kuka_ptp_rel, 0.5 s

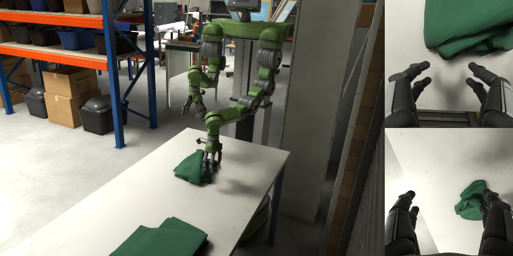R joints -18 -49 96 71 106 164 34, 375 -101 1016, 0 0 -100, 0 100 0, 126, tips 18 -74 147, 18 74 147, -18 74 147, -18 -74 147. L joints -3 9 45 43 40 -119 56, 570 175 866, 0 0 -100, -98 -21 0, 75, tips 18 45 147, 18 -45 147, -18 -45 147, -18 45 147. Torso joints 769. Base. Camera 1730 977 1702, -71 -57 -41, -63 78 1

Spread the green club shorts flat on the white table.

L: PTP_REL {A1 -0.84, A2 1.90, A3 -4.09, A4 -0.03, A5 -1.72, A6 3.50, A7 -11.81}
L: GRIP(62.4)
L: SET_thumb({thumb_x 0.0, thumb_y -1.5, thumb_z 0.1})
L: SET_index({index_x 0.0, index_y 1.7, index_z -0.4})
L: SET_middle({middle_x 0.0, middle_y 1.7, middle_z -0.4})
L: SET_ring({ring_x 0.0, ring_y -2.5, ring_z -0.4})
